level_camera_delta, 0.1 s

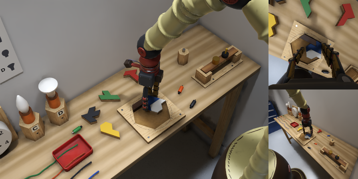R 34 1009 774, 0 100 0, 35 0 94, 73. Camera 1060, -2 78 63, 100 2 0

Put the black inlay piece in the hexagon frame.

R471484493500489500504
